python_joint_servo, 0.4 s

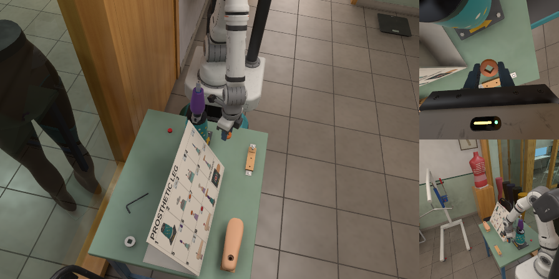R joints -18 12 136 -1 32 129, 390 104 114, 0 0 -100, -94 35 -1, 34. Torso joints 377. Base. Camera 1109 108 1105, -56 -5 -82, -19 98 6
arm.servo_j([-0.309, 0.203, 2.381, -0.009, 0.555, 2.244])
arm.gripper.move(0.034)
torso.move(0.377)
base.move(0.000, 0.000, 0.000)

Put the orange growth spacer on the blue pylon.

arm.servo_j([-0.278, -0.017, 2.247, -0.008, 0.911, 2.402])
arm.gripper.move(0.000)
